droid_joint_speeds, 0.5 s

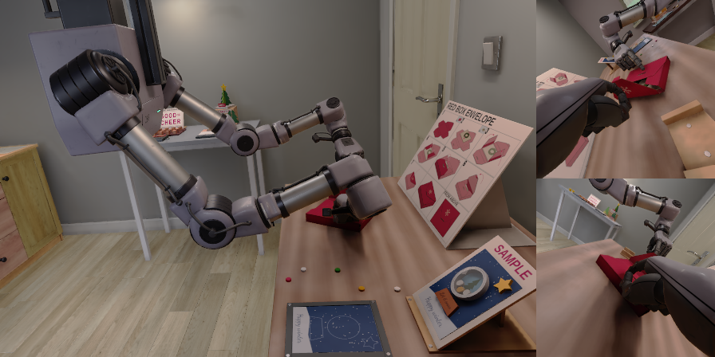R joints 26 -1 83 57 -99 -67, 523 -86 11, -5 33 -94, 11 94 33, 0, tips 33 78 95, 26 110 121, 5 40 64, -11 38 59, -27 37 54. L joints 42 5 65 56 -99 -79, 607 154 50, 6 -24 -97, -1 97 -24, 0, tips 33 -78 94, 26 -110 121, 5 -40 64, -11 -37 59, -27 -36 55. Torso joints 490. Base. Camera 315 -911 456, 3 94 -33, 99 -7 -10

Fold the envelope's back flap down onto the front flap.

[0.00, 0.00, 0.00, 0.00, 0.00, 0.00, 1.00, 0.000, 0.000, 0.000, 0.000, 0.000, 0.000, 0.000, 0.000, 0.000, 0.000, 0.000, 0.000, 0.000, 0.000, 0.000, 0.06, -0.03, -0.11, -0.03, 0.04, -0.05, 1.00, 0.000, 0.000, 0.000, 0.000, 0.000, 0.000, 0.000, 0.000, 0.000, 0.000, 0.000, 0.000, 0.000, 0.000, 0.000, 0.000, 0.000, 0.000, 0.000]
